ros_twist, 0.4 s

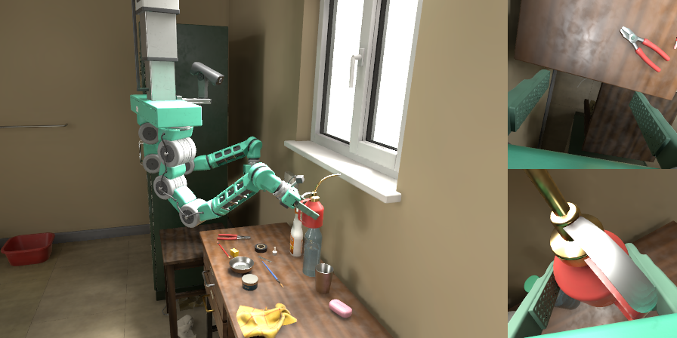R 395 -663 353, 74 -39 -56, -46 -89 0, 75. L 478 -29 224, -4 -21 -98, -99 15 1, 104. Base. Camera -392 -1670 875, 45 85 -28, 89 -46 3

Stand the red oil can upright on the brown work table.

right_twist: {linear: {x: -0.036, y: -0.010, z: -0.240}, angular: {x: 0.01, y: 0.01, z: -0.29}}
right_gripper: {position: 0.066}
left_twist: {linear: {x: 0.000, y: 0.000, z: 0.000}, angular: {x: 0.00, y: 0.00, z: 0.00}}
left_gripper: {position: 0.104}
cmd_vel: {linear: {x: 0.000, y: 0.000}, angular: {z: 0.000}}
